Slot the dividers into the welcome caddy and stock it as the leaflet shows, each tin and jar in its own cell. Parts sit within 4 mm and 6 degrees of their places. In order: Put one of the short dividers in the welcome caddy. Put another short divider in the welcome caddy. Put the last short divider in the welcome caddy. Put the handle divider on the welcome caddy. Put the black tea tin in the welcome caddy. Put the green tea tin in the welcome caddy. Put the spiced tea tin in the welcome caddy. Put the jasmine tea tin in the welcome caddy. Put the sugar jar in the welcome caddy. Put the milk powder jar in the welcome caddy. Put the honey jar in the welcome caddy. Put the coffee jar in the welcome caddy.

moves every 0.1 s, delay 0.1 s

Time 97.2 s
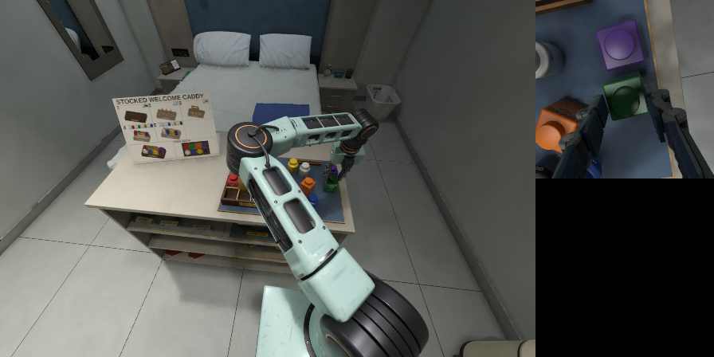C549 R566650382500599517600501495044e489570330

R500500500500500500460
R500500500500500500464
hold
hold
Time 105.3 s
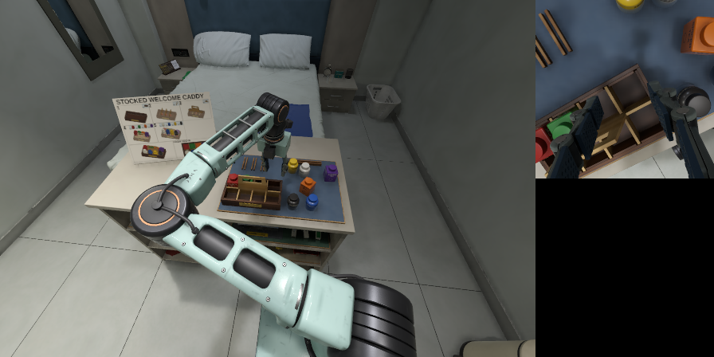C549 R509637379505599516592501462056e455577295

R553500499500514499500e515498525
R552500499500514499500e517501527
R548500499500513499500e517501525
R539501498500511500500e515502521
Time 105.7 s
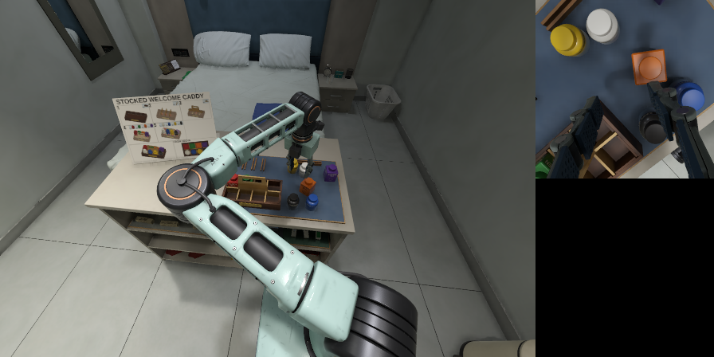C549 R532637379509599514582501443056e462576306

R524506498500507500500
R511511500500503499500
R503508500
hold
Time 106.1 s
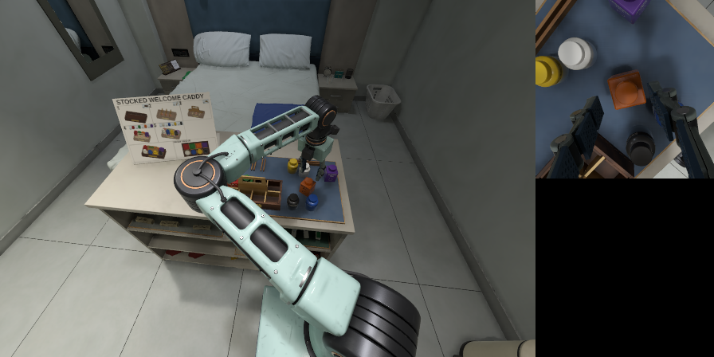C549 R541640378510599513577501436056e467577312

R500500500
hold
R500501500500500500488
R499507500
R499514501
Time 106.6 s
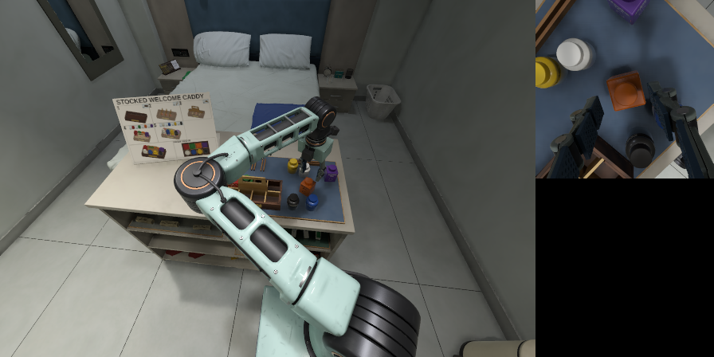C549 R541640378510599513577501436053e467578312

R499518501
R500518500
R500515500500501500500
R500511500e499510500
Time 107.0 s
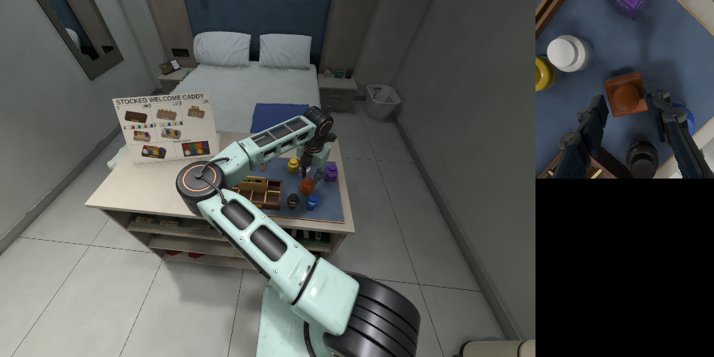C549 R541648379510599513576501435044e466581312

R500506500e500506500
Re499501499
hold
hold
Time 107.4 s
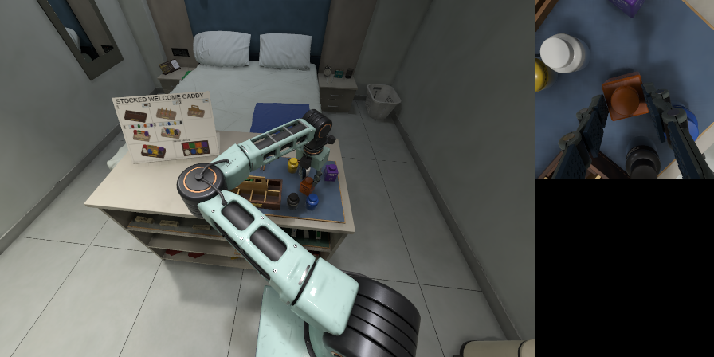C549 R541650379511599513576500435044e466583312

hold
R500500500500500500460
R500499500500500500460
R500500500500500500460
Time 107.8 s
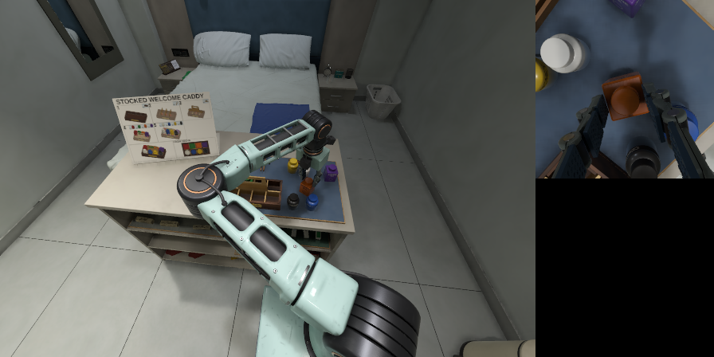C549 R541650379511599513576500435042e466583312

R500500500500500500462
hold
hold
hold
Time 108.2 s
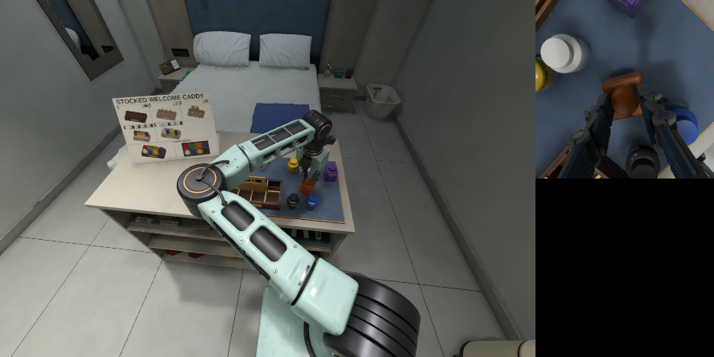C549 R541650379511599513576500435030e466583312

hold
R500491500
R500480500
R500467500e502485500
R500458500e503482500
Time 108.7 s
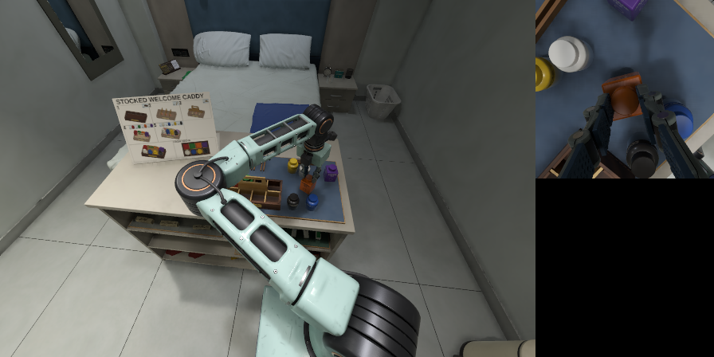C549 R541644378511599513576501435030e466580312

R500452501e504478500
R499450500499499500500e505474499
R492452501499497500500e503475496
R483455501500494500500e499478491
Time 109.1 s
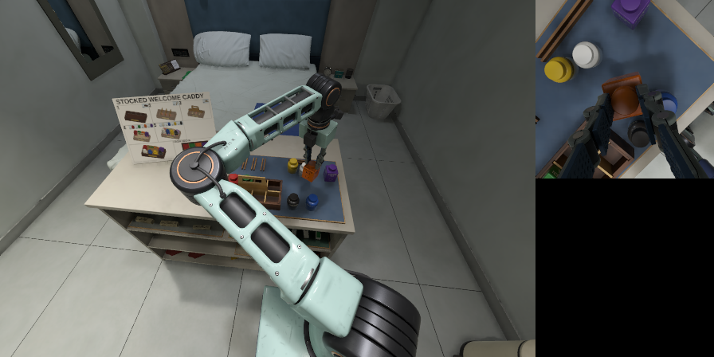C549 R540623379511599513577500436030e468571312

R470466501500490500500e493484484
R459477502500486500500e489489480
R453489502500484500500e486495478
R449496502500482500500e485499477
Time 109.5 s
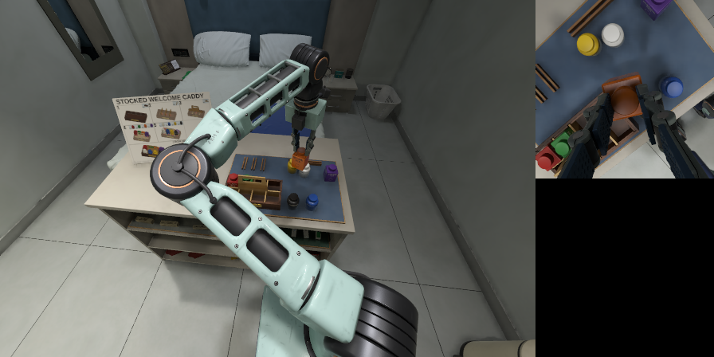C549 R526609379509599515587500450030e465563306

R449500502500482500500
R450503502500483501500
R453511502500484501500
R458521502500485501500e490511486
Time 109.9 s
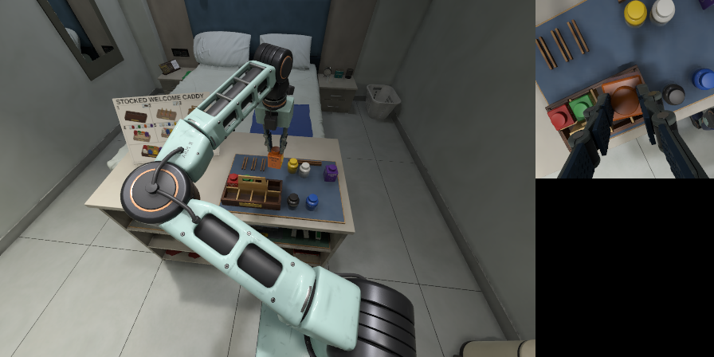C549 R503610380505599516597500475030e459563295

R469533501500489501500e490518490
R481541501500493500500e491522493
R492542500
R498537500
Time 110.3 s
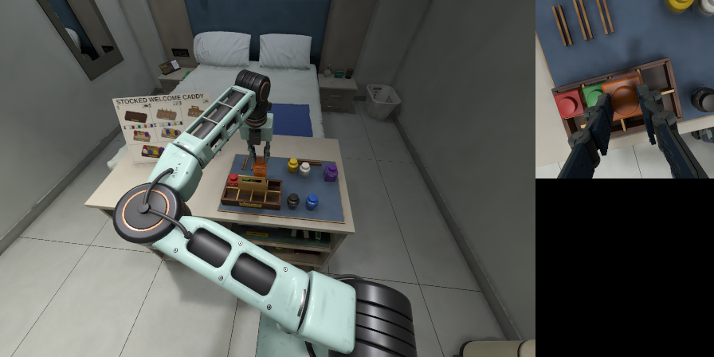C549 R492626381502599516599499489030e455570290

R500527500
R500518500
R501508499
hold
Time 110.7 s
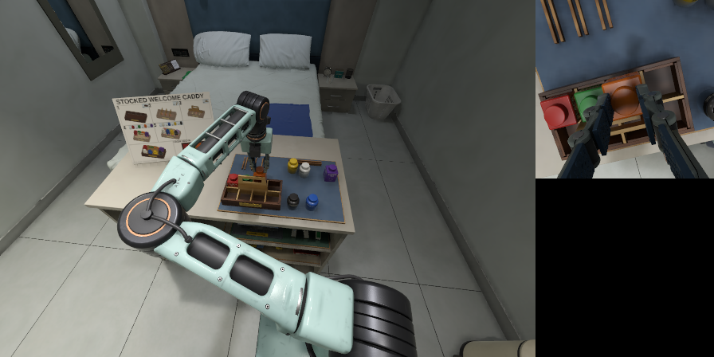C549 R492636381502599516599500489030e453576290

R500499500
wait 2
R500500500
R500501499
R500502498500500501500
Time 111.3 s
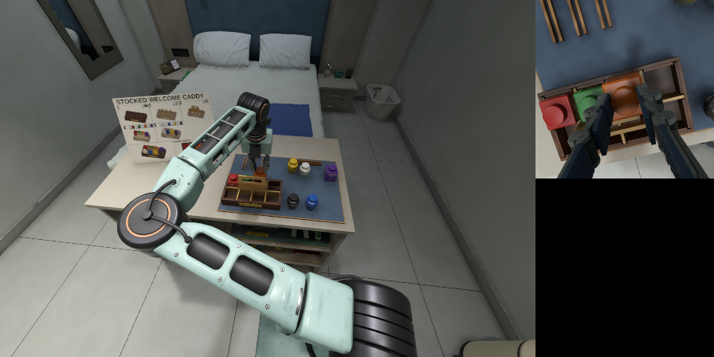C549 R492636381502599517599500489030e453576289

R500503497
R500503496
R500504497
R499504498
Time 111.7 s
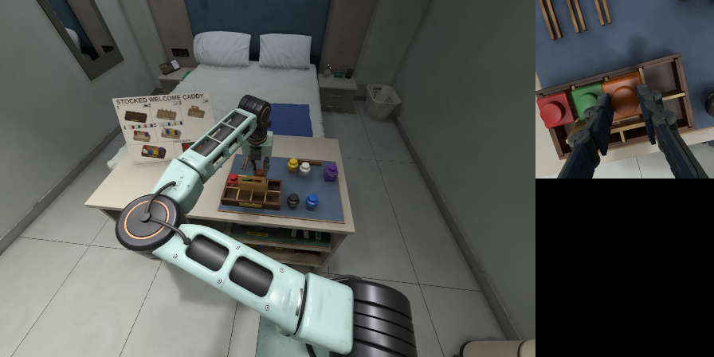C549 R492638379501599517599501489030e453576289

R499505499
R500505500e500506502
R500505500
R500505500
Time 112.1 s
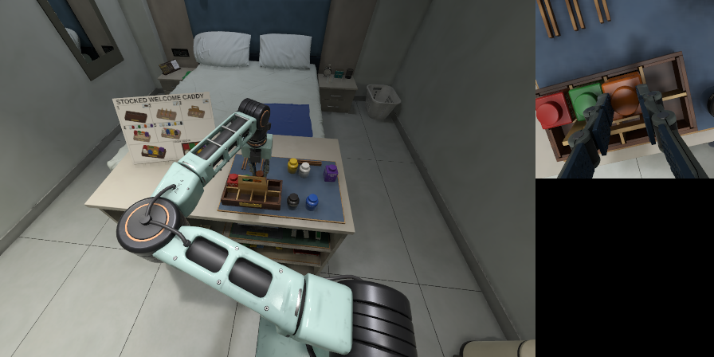C549 R491640379501599516599501489030e452578288

R500505500
R500505500
R500505500
R500504500
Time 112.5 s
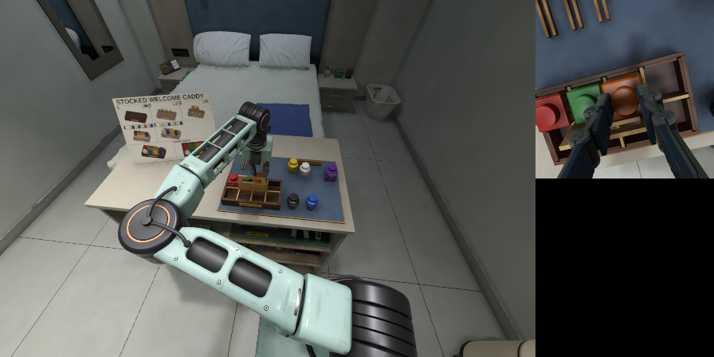C549 R491642379501599517599501489030e452579288

R500504500
R500505500
R500505500
R500505500
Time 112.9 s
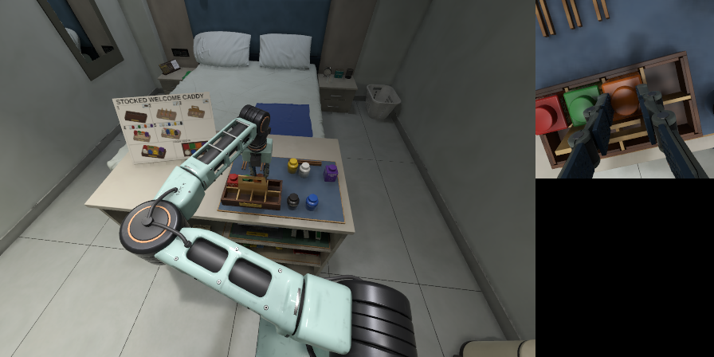C549 R491645379501599517599501489030e452580288

R500505500
R500505500
R500505499
R500505499
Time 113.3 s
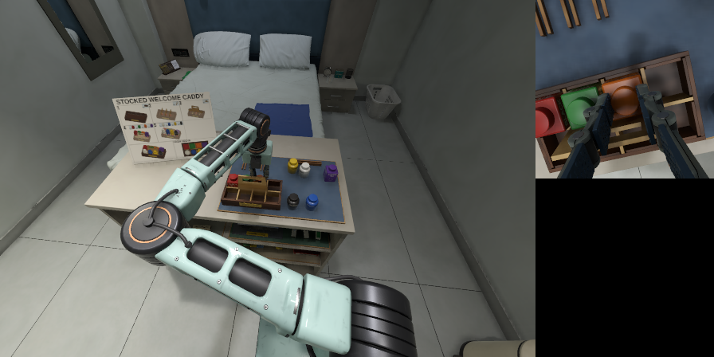C549 R491647379501599517599501489030e452581288

R500503500
hold
hold
R500501500500500500510
hold
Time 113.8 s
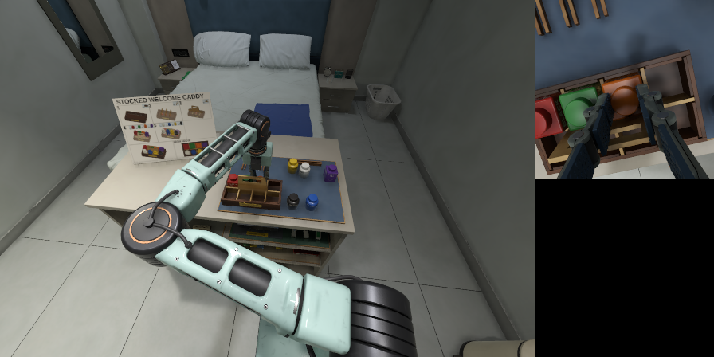C549 R491648379501599517599501489030e452581288

hold
hold
hold
hold
R500491500
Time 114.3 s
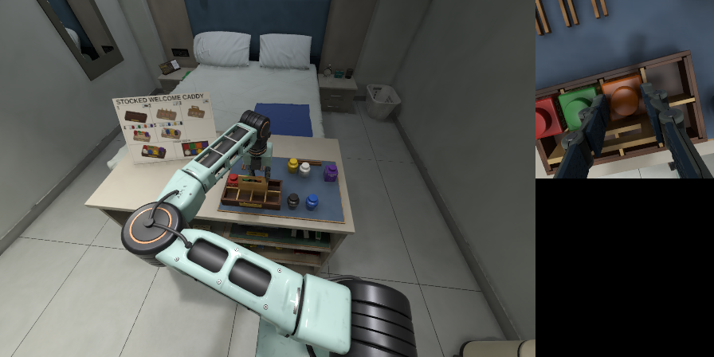C549 R491648379501599517599501489040e452581288

R502483500e501494501
R513479503e505490509
R526481507500499500500e509490518
R537487509e512492524
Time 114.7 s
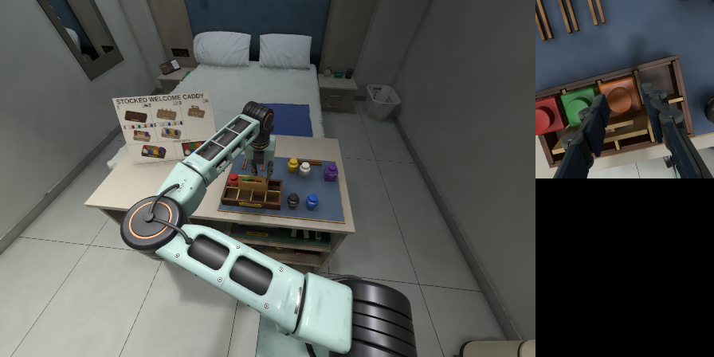C549 R495641380501599517599501489040e453578290

R544495510499499500516e515493528
R548498511500499500500e519494532
R549498512500499500500e520495531
R547498511500498500500e522496531
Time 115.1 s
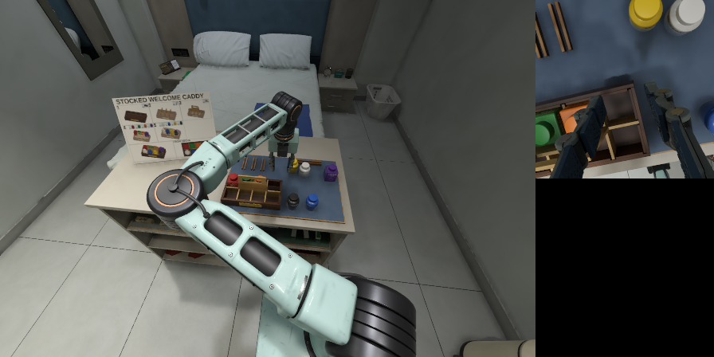C549 R515638384500599516600501491055e459575302

R548499511e524496531
R548499511500499499500e526497530
R547498511501499499500e527497528
R547498511501499500500e529497527
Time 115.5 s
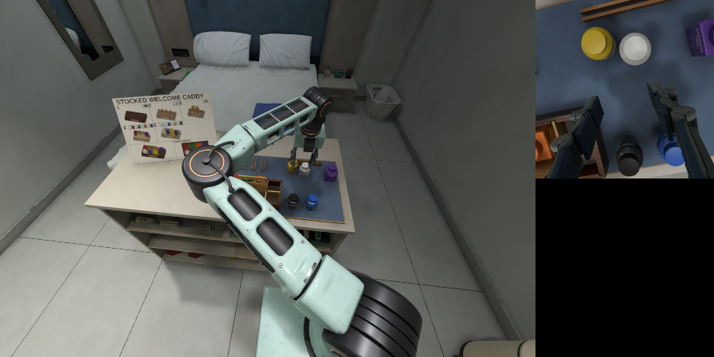C549 R536638389500599516600501493056e470573316

R548498511500499500500e533497528
R548498511500499499500e534498526
R546498511501499499500e533500523
R540499509501499500500
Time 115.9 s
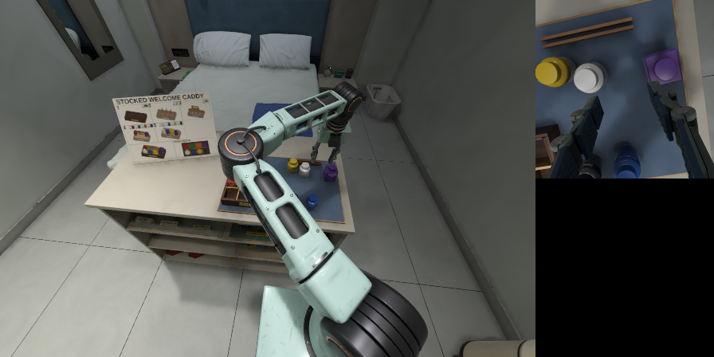C549 R557637394500599516600501495056e485572328

R533502507
R521506505
R509509502
R502507501
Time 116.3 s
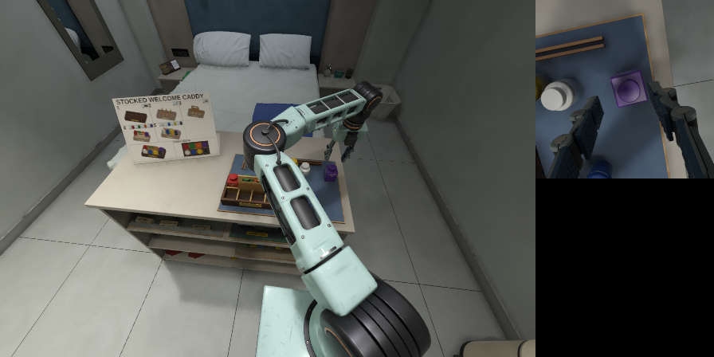C549 R569638397499599516600501496056e497572335

hold
R500500500
hold
R500501500500499500488
R501507500
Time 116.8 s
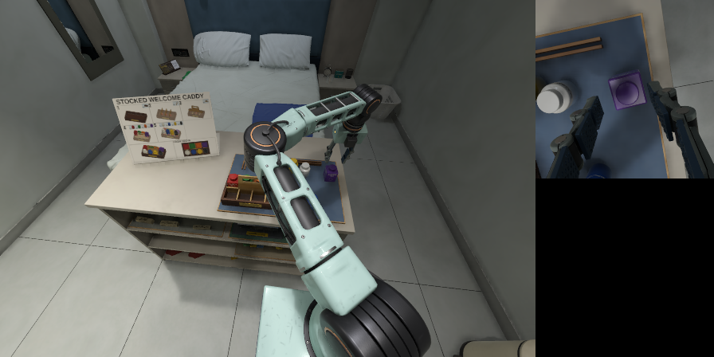C549 R569640397500599517600501496056e497573335

R501514500500500499500
R501518500
R500519499e498512501
R500515499e497511500
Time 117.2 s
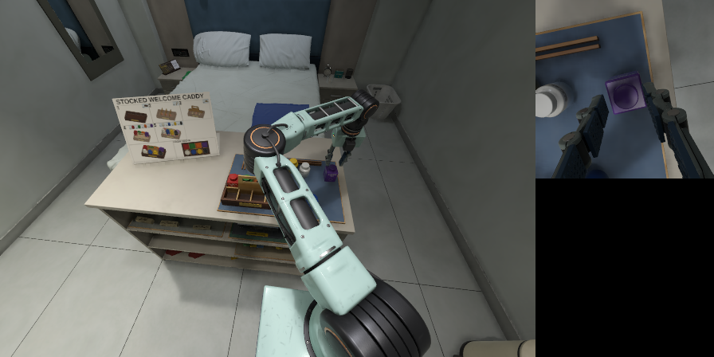C549 R569645397501599517600500496044e497575336

R500511500501500500500
hold
R500502500
hold
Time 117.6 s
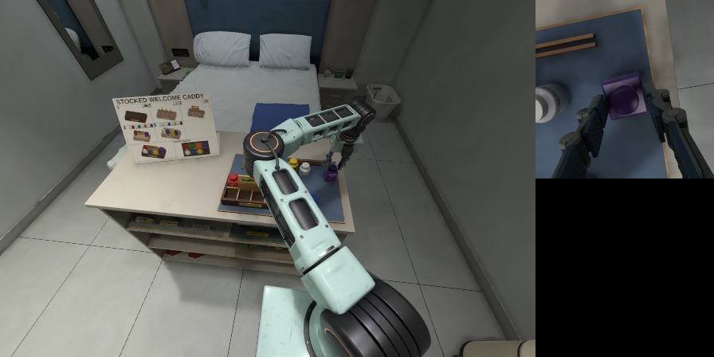C549 R569650397501598517600500496044e496578336

R499500500500500500460
R500500500500500500460
R500500500500500500460
R500500500500500500464
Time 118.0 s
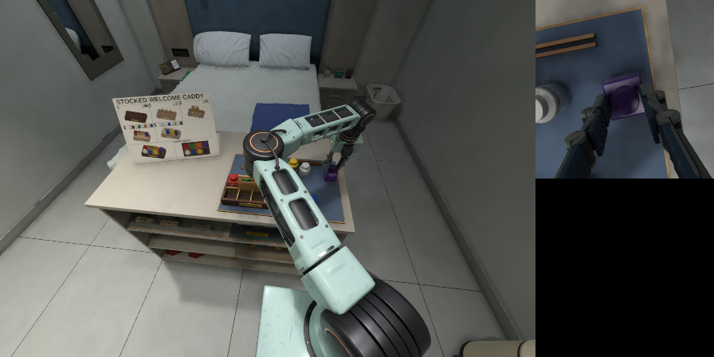C549 R569650397501598517600500496031e496578336

hold
hold
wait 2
R500490500
R499479500
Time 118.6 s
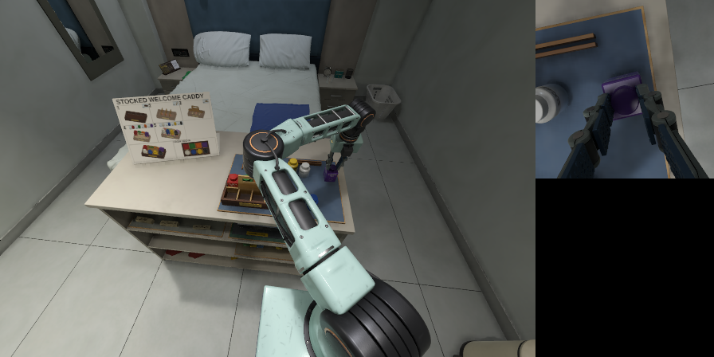C549 R569650397501598517600500496030e496578336

R494466499
R487459497e491482492
R473463492499501500500e481485486
R461473489e472487480
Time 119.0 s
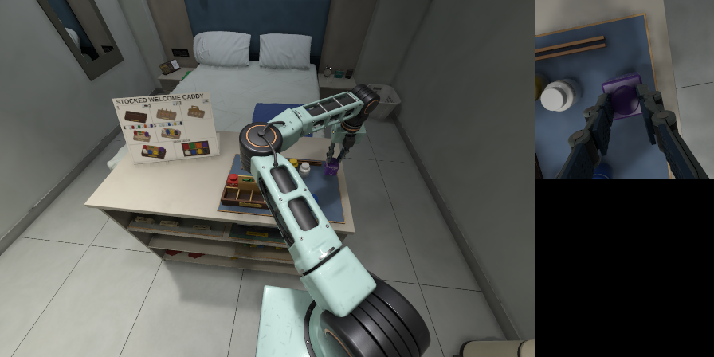C549 R566637396501598518600500496030e494572334

R454486487500501500500e465494475
R451495486500502500500e464499473
R449499486e465502471
R450500486499501501500e467505470
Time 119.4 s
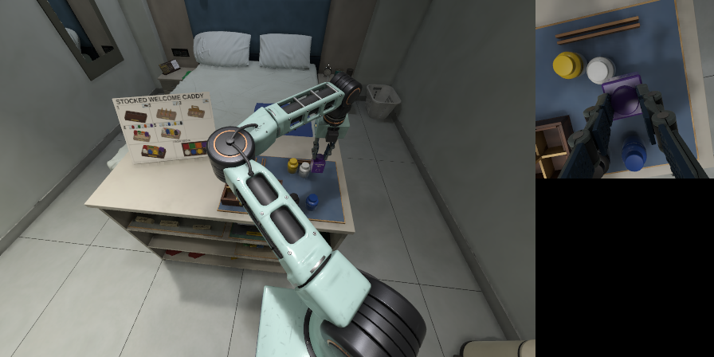C549 R547629391501598518600500494030e479568323

R450500485499502501500
R450500486
R450500486499501500500e474503466
R451502486499502500500e477507468
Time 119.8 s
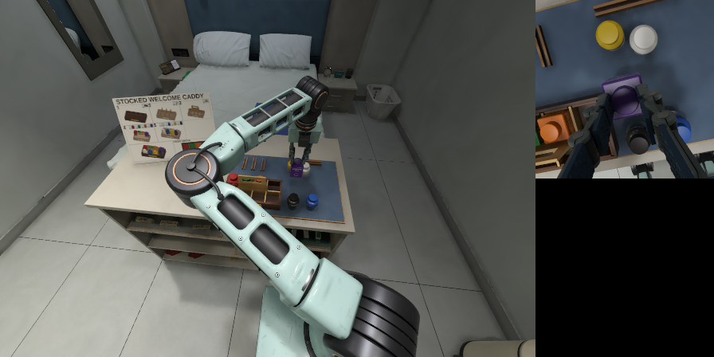C549 R525629385501598518600500492030e465570308

R459507488e482509473
R468513491500501501500e486510478
R482516495e492509488
R493515498e498507498
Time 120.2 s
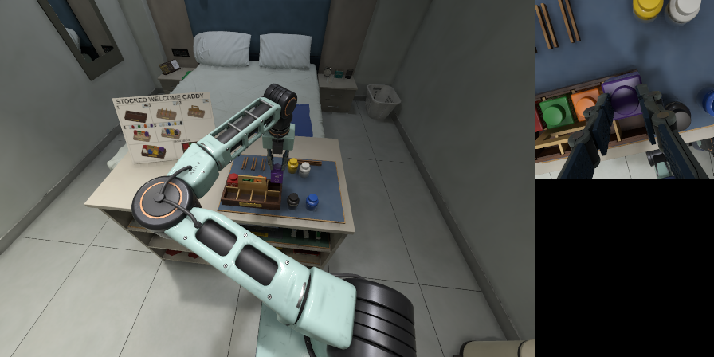C549 R507632379502599517599500489030e456574295

R499510500
hold
hold
hold
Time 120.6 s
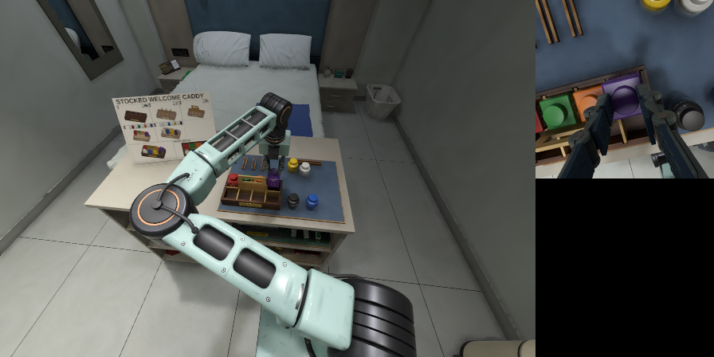C549 R505636379501599517599501489030e455576294

R500501498
R500502497
R500503497
R500504497
